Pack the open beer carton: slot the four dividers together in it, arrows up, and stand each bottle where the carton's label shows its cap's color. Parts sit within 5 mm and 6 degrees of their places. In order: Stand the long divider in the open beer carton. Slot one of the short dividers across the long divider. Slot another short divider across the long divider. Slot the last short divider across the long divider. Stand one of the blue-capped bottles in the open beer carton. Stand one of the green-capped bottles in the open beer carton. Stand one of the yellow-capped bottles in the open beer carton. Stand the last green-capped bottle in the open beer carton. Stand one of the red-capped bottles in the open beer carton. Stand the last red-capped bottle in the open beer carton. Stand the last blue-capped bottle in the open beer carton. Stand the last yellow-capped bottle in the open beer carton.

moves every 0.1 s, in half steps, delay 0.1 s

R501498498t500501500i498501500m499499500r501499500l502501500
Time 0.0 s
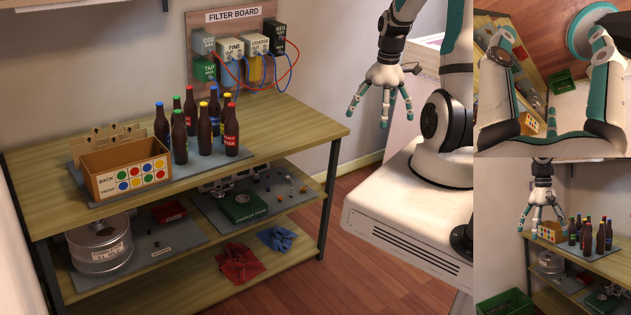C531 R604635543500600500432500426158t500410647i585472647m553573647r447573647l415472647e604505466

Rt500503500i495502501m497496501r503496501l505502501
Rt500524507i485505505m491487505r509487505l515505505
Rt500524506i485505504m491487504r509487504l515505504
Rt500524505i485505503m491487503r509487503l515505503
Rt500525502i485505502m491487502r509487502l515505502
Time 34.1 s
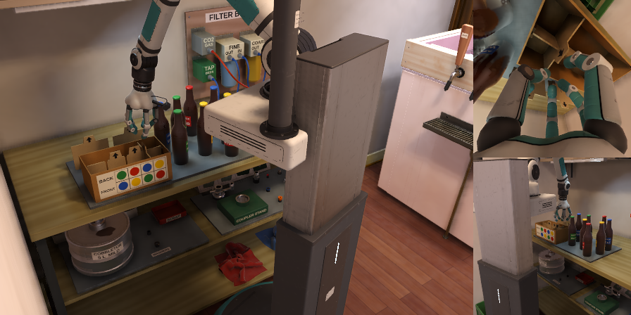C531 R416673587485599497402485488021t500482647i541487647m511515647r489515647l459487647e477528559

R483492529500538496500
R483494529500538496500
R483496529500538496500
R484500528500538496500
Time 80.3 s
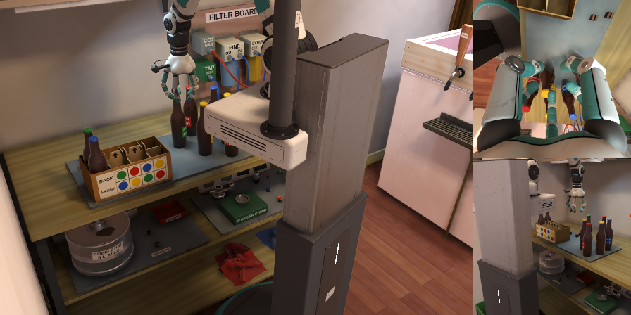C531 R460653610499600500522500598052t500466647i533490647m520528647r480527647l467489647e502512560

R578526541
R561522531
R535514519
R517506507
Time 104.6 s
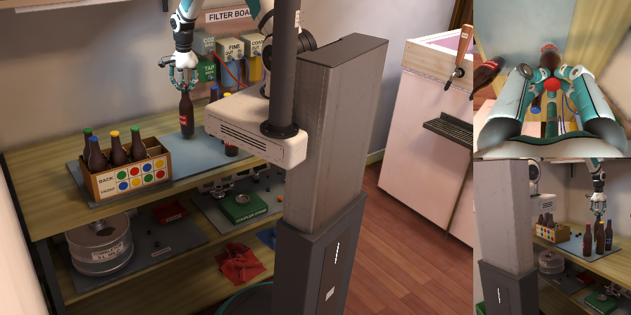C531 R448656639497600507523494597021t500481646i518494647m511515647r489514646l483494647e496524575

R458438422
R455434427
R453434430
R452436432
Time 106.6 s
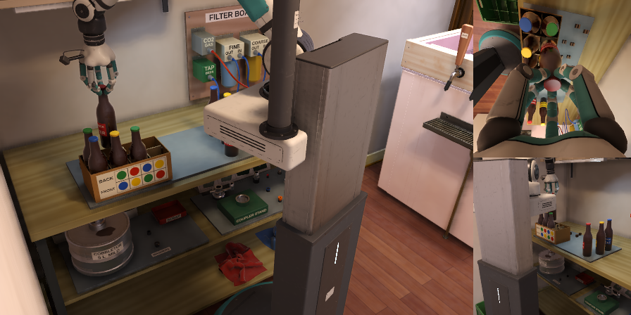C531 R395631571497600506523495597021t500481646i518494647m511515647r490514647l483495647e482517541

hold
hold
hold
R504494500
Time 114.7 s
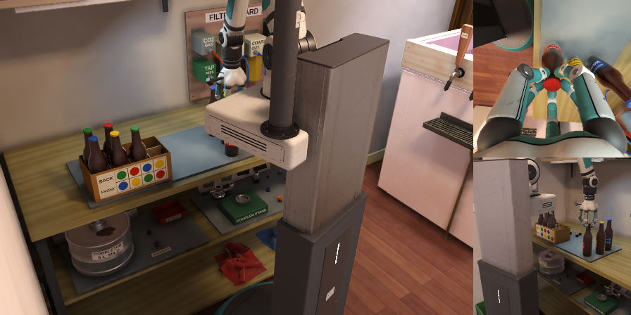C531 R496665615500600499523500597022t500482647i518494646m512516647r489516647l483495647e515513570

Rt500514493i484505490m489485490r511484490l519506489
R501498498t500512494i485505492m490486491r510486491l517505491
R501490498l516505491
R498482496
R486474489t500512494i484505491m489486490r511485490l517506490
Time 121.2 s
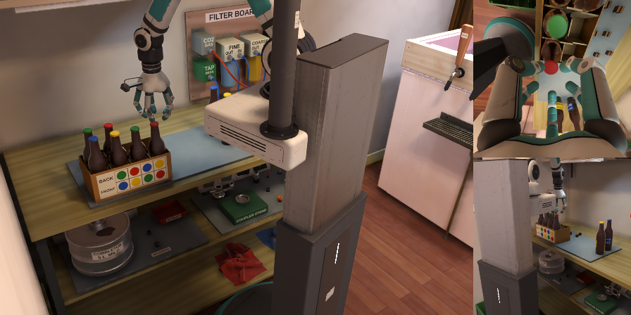C531 R436652580500600500523500597052t500466646i532490646m520527646r480527646l468489647e495511548

R553464587
R555476593
R555488595
R555496595
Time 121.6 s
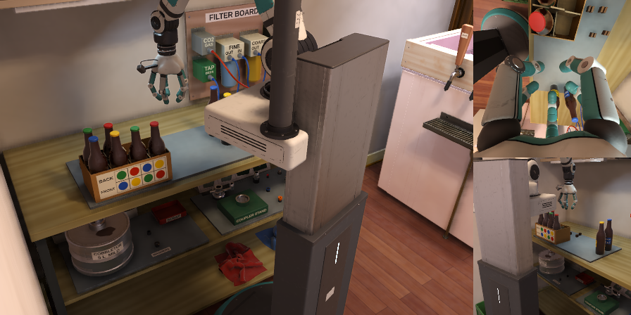C531 R448645601500600499523501597052t500466646i532489646m520528646r480528647l468490646e502510554

R555502595
R555506595
R555512595
R554516597
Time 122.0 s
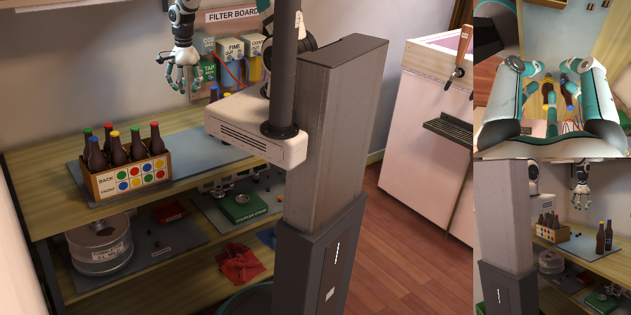C531 R460647621500600499523501597052t500466646i532489646m520528646r480528647l468490646e505513564

R553520596
R552522593
R551524590
R549526587
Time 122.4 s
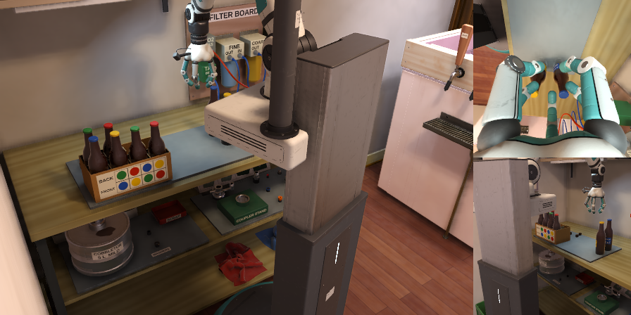C531 R471652642500600499523501597052t500466646i532489646m520528646r480528647l468490646e507520576

R541526575
R533522559
R520514533
R511506513
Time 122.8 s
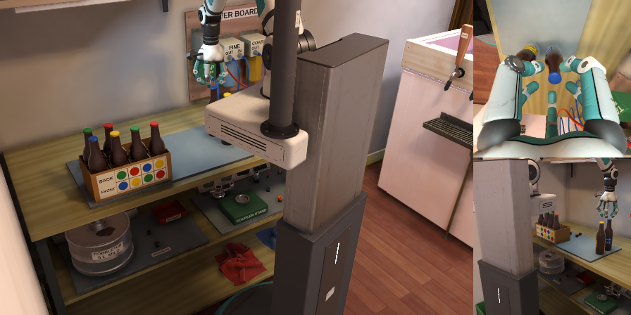C531 R478657654500600499523501597052t500466646i532489646m520528646r480528647l468490646e509527585

hold
hold
hold
hold
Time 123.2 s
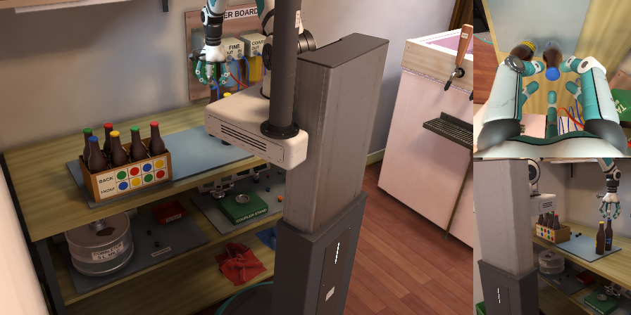C531 R478657655500600499523500597052t500466646i532489646m520528646r480528647l468490646e509527585

hold
R499498497
hold
R499498497
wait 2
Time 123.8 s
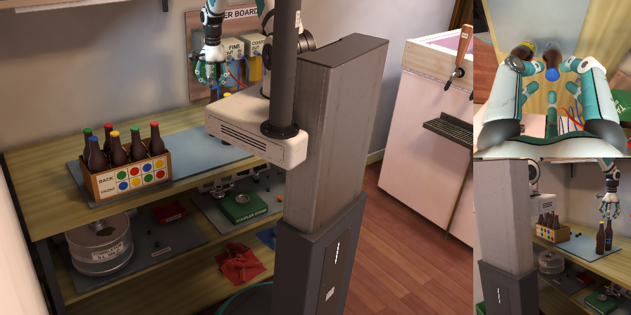C531 R478657655500600500523500597052t500466646i532489646m520528646r480528647l468490646e508527585

R501504498t500501500i499500500m499499500r501499500l501500500
R502512497502500501500t500505500i496501500m497496500r503496500l505501500
R504524498
R503532499t500505500i496502500m497496500r503496500l505502500
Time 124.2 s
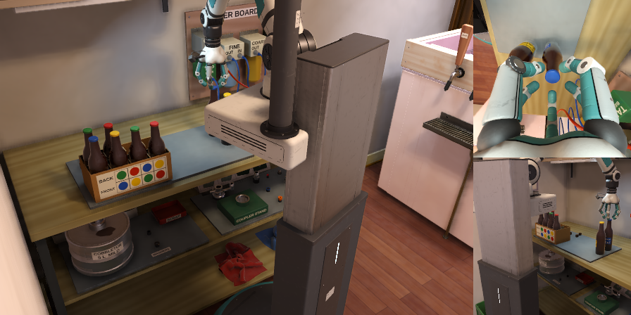C531 R478660655500600500523500597045t500470646i529490646m518525646r482525647l471490647e508528586

R501528498t500505500i496502500m497496500r503496500l505502500
R501518498t500505500i496502500m497496500r503496500l505502500
R501508498t500505500i496501500m497496500r503496500l505502500
Rt500505500i496501500m497496500r503496500l505502500
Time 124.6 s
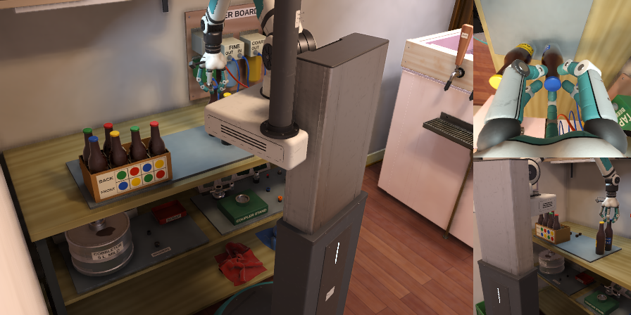C531 R478665655500600500523500597033t500477646i525492646m514520647r486520647l477493647e507530588

Rt500505500i496501500m497496500r503496500l505502500
Rt500505500i496501500m497496500r503496500l505502500
Rt500505500i495501500m497496500r503495500l505502500
Rt500505500i495501500m500499500r500499500l505501500
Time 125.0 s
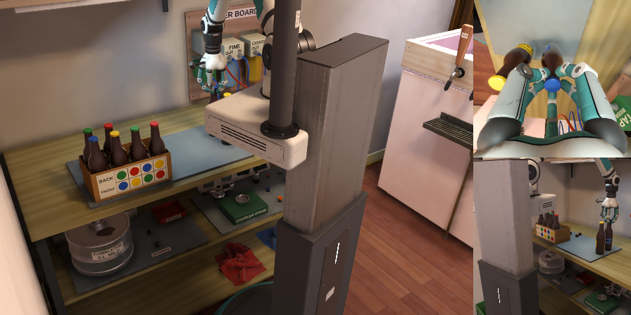C531 R478665655500600500523500597025t500481647i521493647m512517647r488517647l481494647e507530588

Rt500499500i495502500l501500499
Rt500499499i495502500m500500499
Rt500505497i495502497m495493496r505493496l508502496
Rt500511495i488504492m491487492r510487492l516505492
Rt500513495i486505491m490485492r511485491l518506491
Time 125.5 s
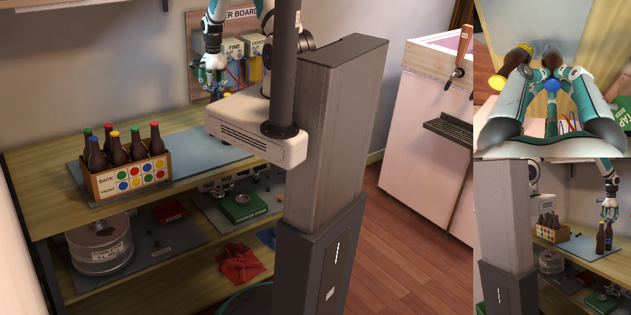C531 R478665655500600500523500597023t500483646i517494646m512516646r488517647l482494647e507530588

R501490498m490486492
R499482495
R485474482t500512493i485505491m489485490r511484490l518505490
R472470465t500513493i483505490m488484489r512483489l520506489
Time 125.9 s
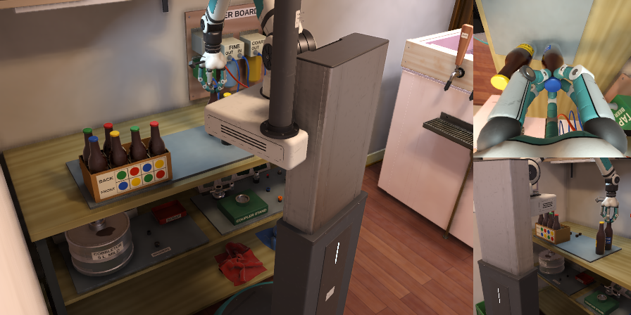C531 R477663653500600500523500597022t500484647i517494646m512516647r489516647l483495647e507529586

R455460443t500515491i481506488m487482487r513481487l521507486
R443454427m486481486l522507486
R436452420
R434454419t500515491
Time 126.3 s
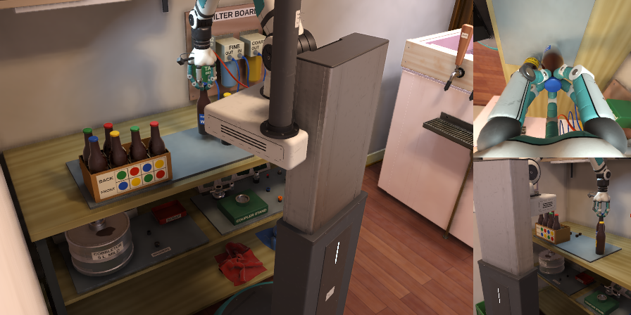C531 R465655640500600501523499597021t500484646i517494646m512516647r489516647l483495647e503521576

R436454420
R436452420
R435450422
R436448423
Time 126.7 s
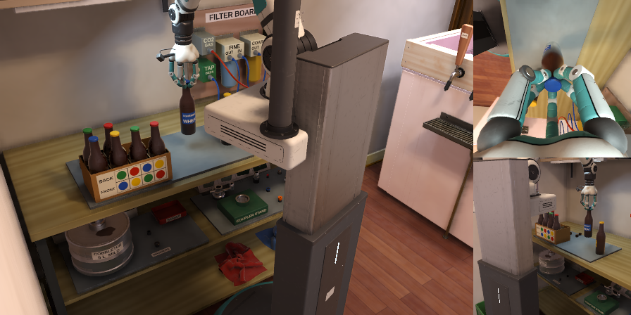C531 R450646623500600501523499597021t500484646i517494646m512516647r489516647l483495647e500515565

R437444426
R437442426
R436442427
R435442429
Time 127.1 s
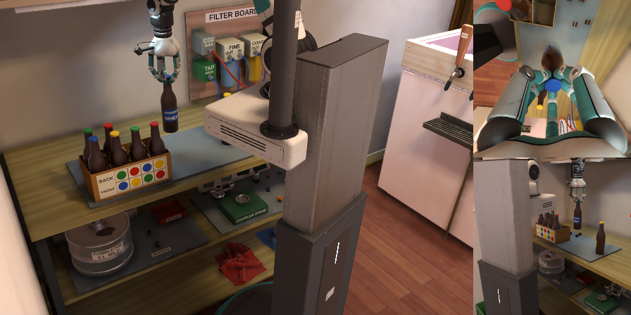C531 R434633605500600501523499597021t500484646i517494646m512516647r489516647l483495647e499511554

R433450428
R430464426
R426482424
R428498425
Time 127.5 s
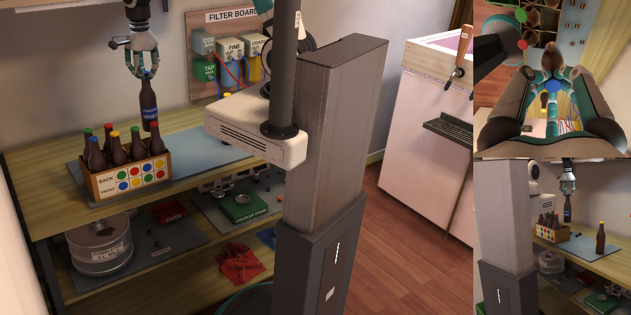C531 R420627591500600501523499597021t500484646i517494646m512516647r489516647l483495647e495510548

R439508434t501515491i482506489r513480486
R454510448
R476506470
R491502488
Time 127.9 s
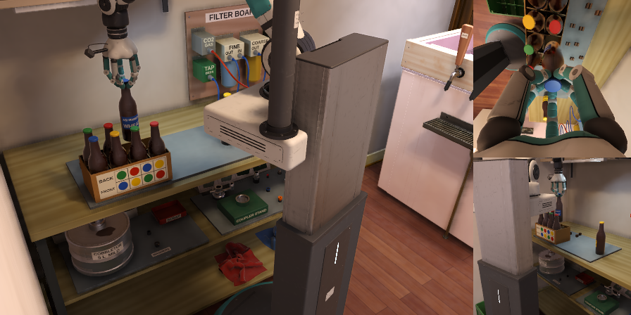C531 R409630580500600501523499597021t500484646i517495646m512516647r489516647l483495647e489513545

R499498497
R503496499
hold
hold
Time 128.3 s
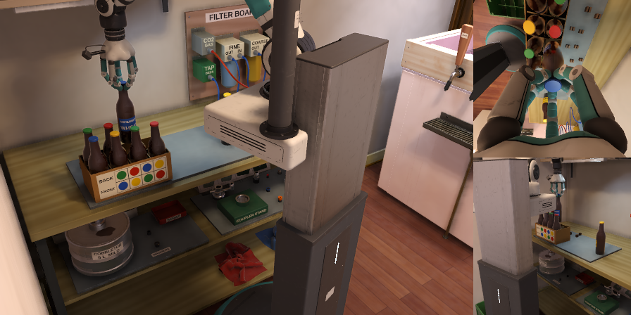C531 R409631580500600500523500597021t500484646i517495646m512516647r489516647l483495647e488513545

hold
Rt501516491i483506490l522508485
R506494501
hold
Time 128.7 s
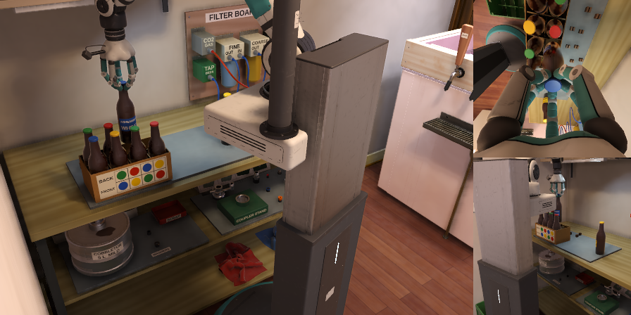C531 R409631580500600500523500597021t500484646i517495646m512516647r489516647l483495647e489513545

hold
hold
R503506499
R504520498
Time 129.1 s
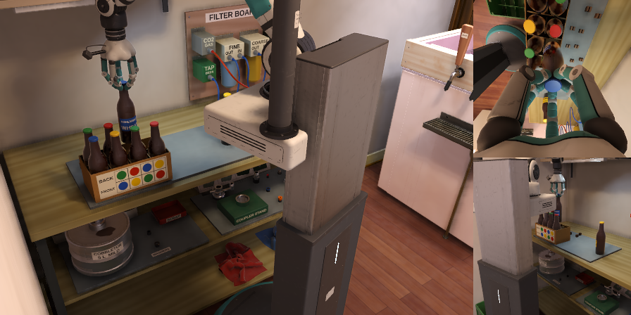C531 R409631580500600500523500597021t500484646i517495646m512516647r489516647l483495647e488514545

R504532498
R503538499
R504546500
R504554500
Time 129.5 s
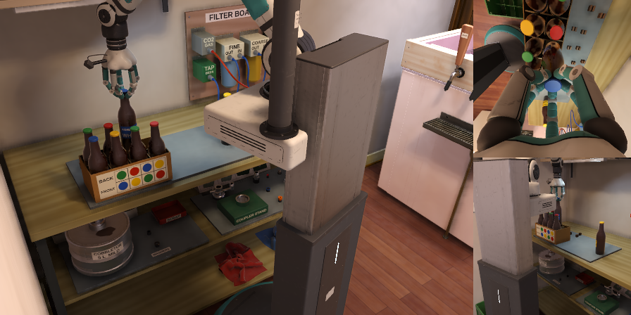C531 R409641579500600500523500597021t500484646i517495646m512516647r489516647l483495647e484517547

R503570499t501516491i484506491
R503584499t501516491
R503578499t501516491
R503560499t501516491
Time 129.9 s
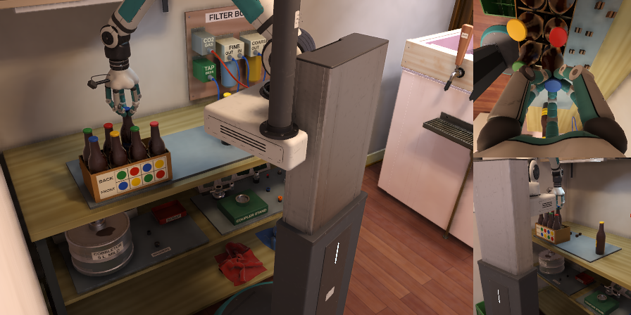C531 R409658579500600500523500597021t500484646i517495646m512516647r489516647l484495647e477524550

R504536500t501516491
R504520500t501516491
Rt501516491
Rt502516491
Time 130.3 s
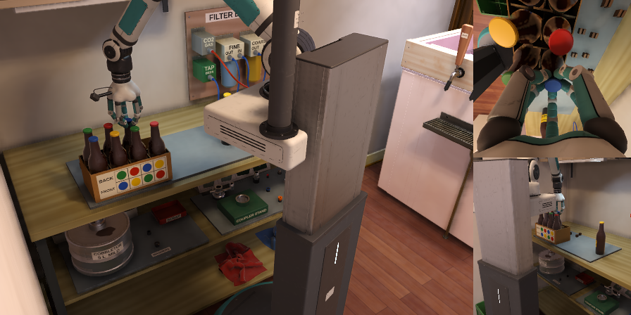C531 R409664579500600500523500597021t500484646i517495646m512516647r489516647l484495647e474527551

Rt502516491
R503496499t502516491
R503500499t501512493i488505493m489485490r510485490l517506490
Rt500504498i496502498m496495497r504495497l506502497
Rt500499500i501500500m500501500r499500500l499500500
R503502499
Rt500499500i501500500m501500500r500500499
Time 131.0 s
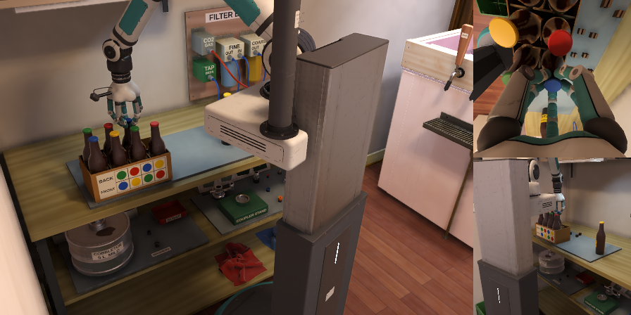C531 R409664579500600500523500597025t500482647i519494647m513518647r488518647l482495647e474527551

Ri501500500m501500500r500500499l500500499
R504498500t500497500i503499500m502502500r499502500l498499500
R504488500t500492500i507498500m504505500r496505500l493497500
R504476500t500488500i509497500m506508500r494508500l489496500
R506468501t500488500i510496500m506509500r493508500l489496500
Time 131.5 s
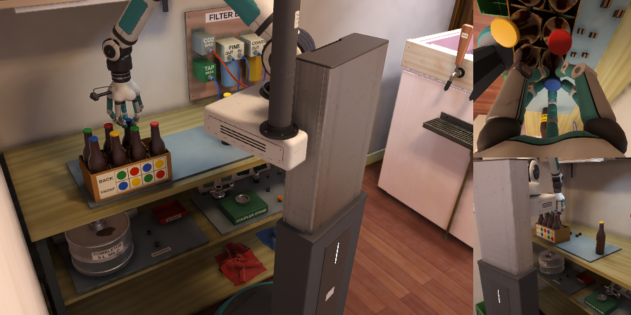C531 R409662579500600500523500597037t500475647i524493647m516522647r485522647l476492647e475526551

R509466505t500491500i508497500r495506500l491497500
R523464516
R539462528m501501500l498499500
R558458543
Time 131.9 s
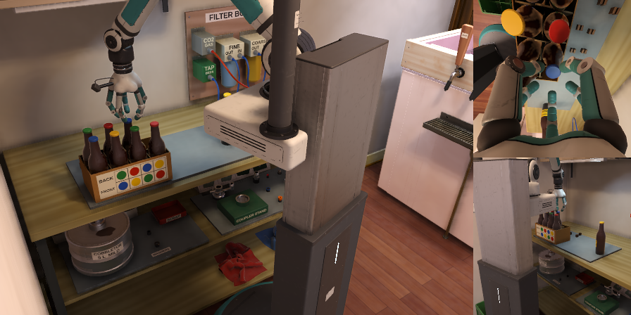C531 R413655582500600500523500597053t500466647i532490647m520528647r480528647l468490647e480521551

R572458552
R582462558
R587470558
R589478557
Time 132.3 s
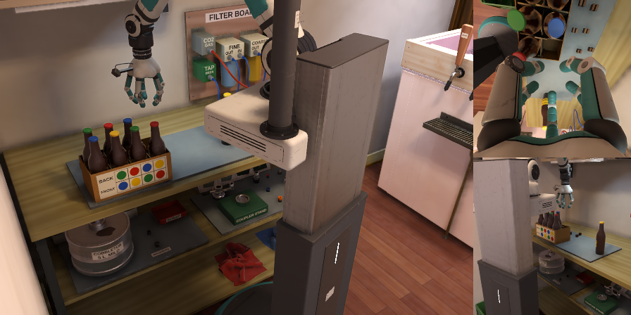C531 R432647595499600500523500597053t500466647i532490647m520528647r480528647l468489647e492514553

R591486558
R591492558
R590496560
R590502560
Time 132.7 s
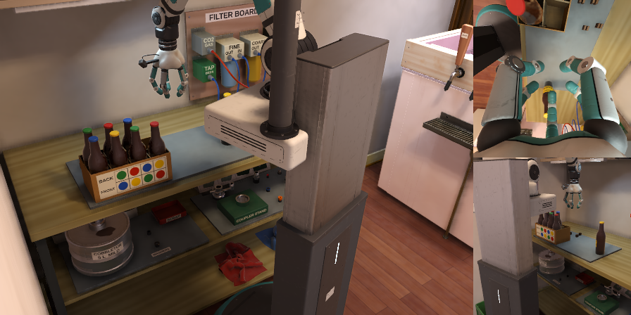C531 R451645608499600500523500597053t500466647i532490647m520528647r480528647l468489647e501511557

R591506558
R590510560
R588514559
R587520561
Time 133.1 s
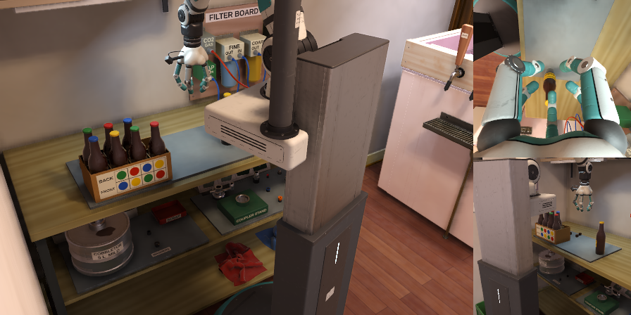C531 R470648620499600500523500597053t500466647i532490647m520528647r480528647l468489647e508510562

R586524560
R583526560
R579528558
R566526550
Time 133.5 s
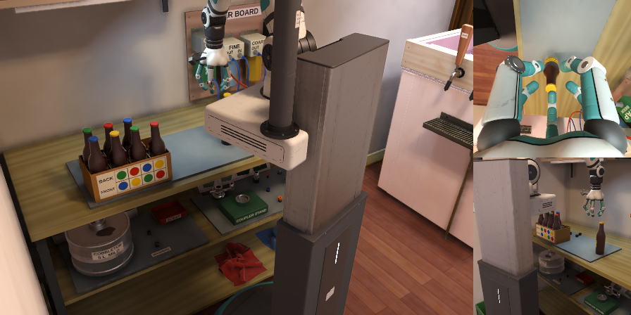C531 R485653632499600500523500597053t500466647i532490647m520528647r480528647l468489647e513514571

R549522538
R532514521
R516506509
hold
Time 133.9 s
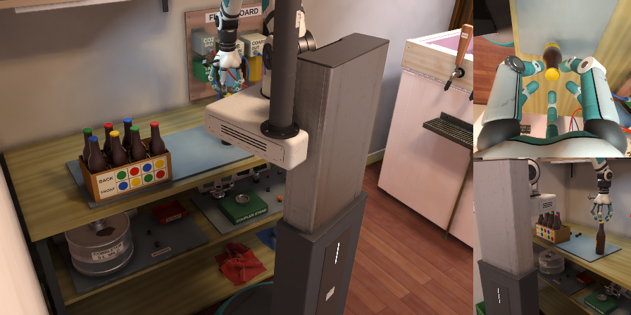C531 R492657638499600500523500597053t500466647i532490647m520528647r480528647l468489647e516516576

hold
hold
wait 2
R499500497
hold
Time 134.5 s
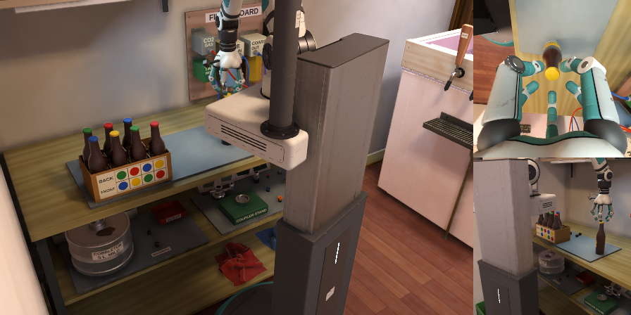C531 R492657638500600500523500597053t500466647i532490647m520528647r480528647l468489647e515516576

hold
hold
R502504497t500504500i497501500m497496500r503496500l504501500
R502514497t500505500i495502500m496495500r503495500l505502500
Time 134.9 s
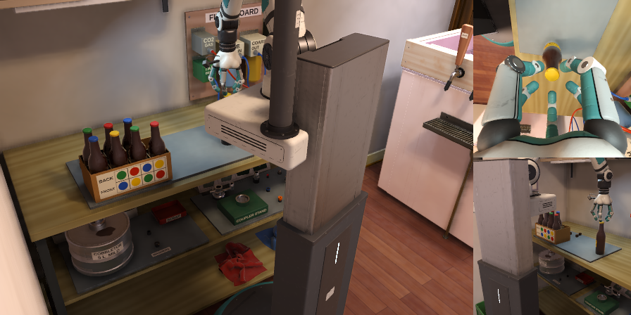C531 R492658637500600500523500597049t500468647i531490647m519526647r481526647l469490647e515517576

R501526498t500505500r503495500l505502500
R501532498t500505500i495502500m496495500r504495500l505502500
R501526498t500505500i495501500m496495500r504495500l505502500
R503518499t500505500i495501500m496495500r504495500l505502500
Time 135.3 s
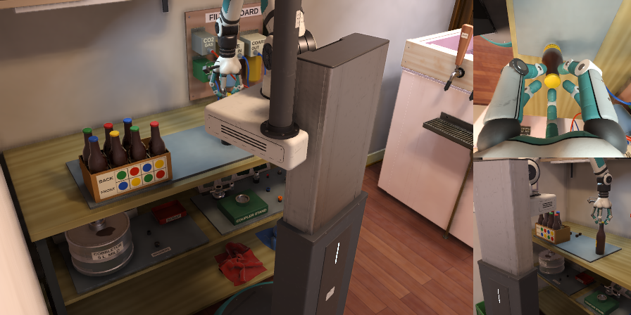C531 R492664637500600500523500597037t500473647i526492647m515521647r485521647l475492647e514520579

R503508499t500505500i495501500m496495500r504495500l506502500
Rt500505500i495502500m496495500r504495500l506502500
Rt500505500i495502500m496494499r504495499l506502499
Rt500505500i495502500m499498499r504494499l506502499
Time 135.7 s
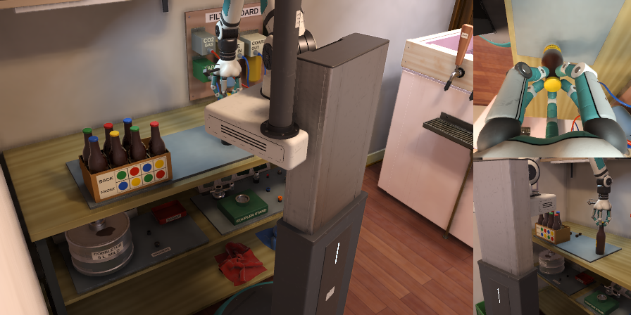C531 R492665637500600500523500597024t500479647i520493647m512516648r488516647l481494647e514520580

Rt500503500i495502500r501499499l503501500
Rt500504498i495502497m495494496r504495497l505502497
Rt500509495i487504493m489486492r509488492l513504493
R501498498t500514491i480506487m486480486r514481486l520506487
R501490498t500514492i480506487m486480486r514481486l521506487
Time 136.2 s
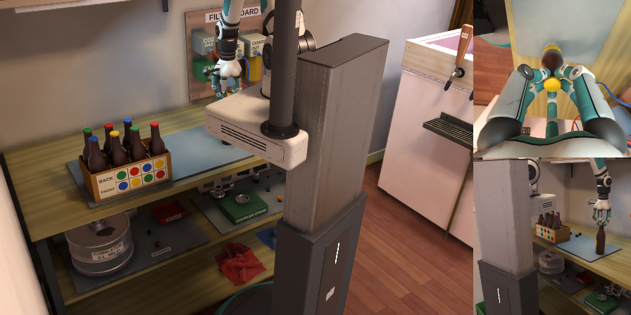C531 R492665637500600500523500597021t500481647i518494647m511515647r489515647l482495647e514520580

R498482496t500514492l520507487
R486474489
R471470478
R450460463
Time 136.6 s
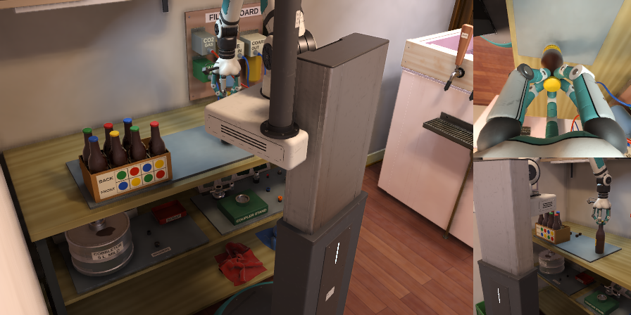C531 R490662636500600500523500597020t500482646i518494646m511515647r489514647l483494646e513518577

R433454451
R425452446
R423452445
R422450447
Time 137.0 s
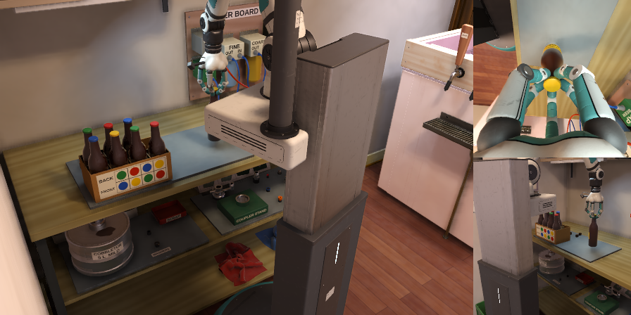C531 R475654626500600501523499597020t500482646i518494646m511515647r489514647l483494646e509513567

R422448447
R420448451
R421446453
R421448453
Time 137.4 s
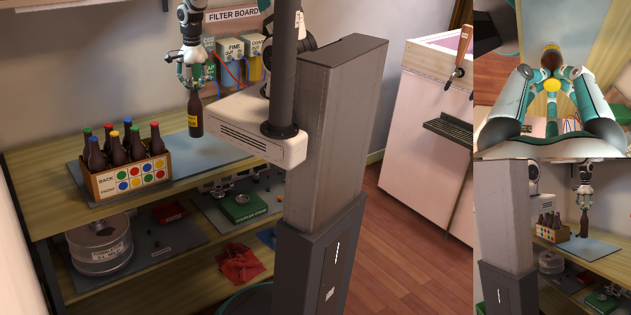C531 R458643615500600501523499597020t500482646i518494646m511515647r489514647l483494646e505510558

R421454449
R422462443
R424468436
R427470431
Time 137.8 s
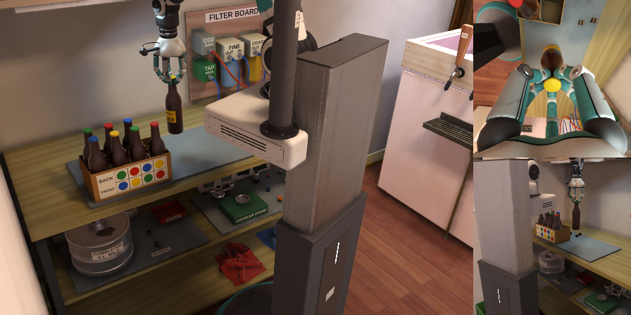C531 R440635604500600501523499597020t500482646i518494646m511515647r489514647l483494646e501509552

R431474432
R443480443
R456484456i481507488m486482487r514482486l520508487
R476488474
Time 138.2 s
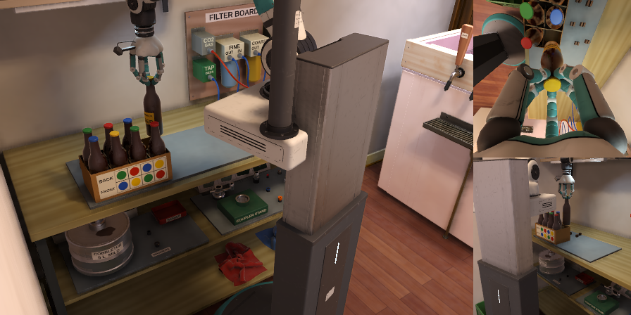C531 R425631590500600501523499597020t500482646i518494646m511515647r489514647l483495646e497509547

R490492489
R499496497
hold
hold
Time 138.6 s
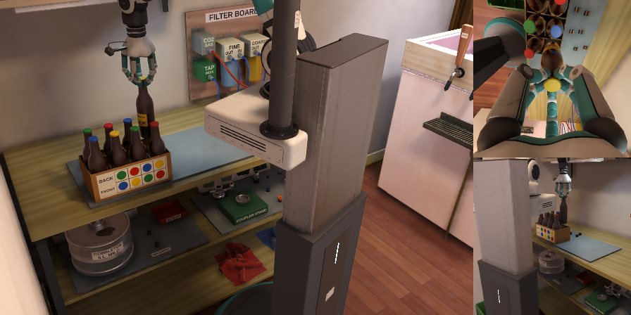C531 R423631588500600500523500597021t500482646i518494646m511515647r489514647l483495646e496510547

hold
hold
hold
R505494503
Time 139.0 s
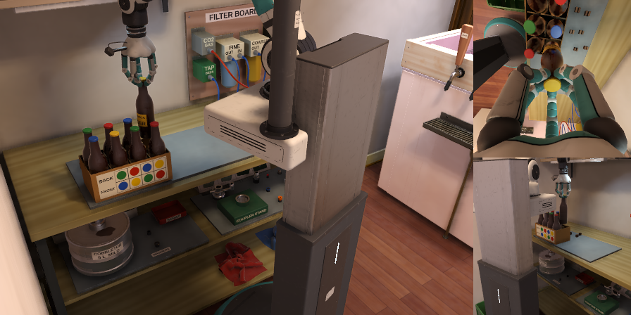C531 R423631588500600500523500597021t500482646i518494646m511515647r489514647l483495646e496510547

hold
hold
hold
R503504499
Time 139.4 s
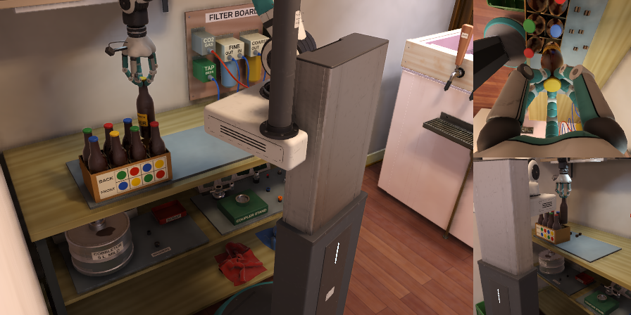C531 R423631589500600500523500597021t500482646i518494646m511515647r489514647l483495646e496510547

R503514499
R504526500
R504532500
R504536500
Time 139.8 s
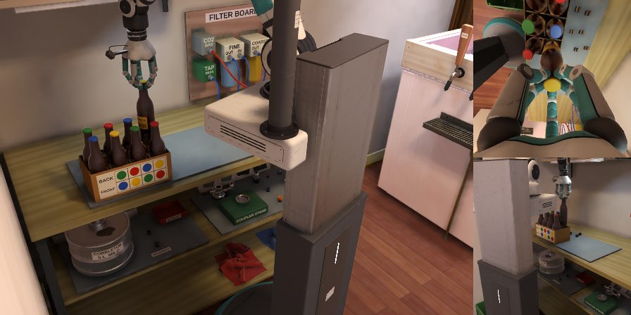C531 R423635589500600500523500597021t500482646i518494646m511515647r489514647l483495646e494511548

R503536499
R503548499
R503560499
R504572500
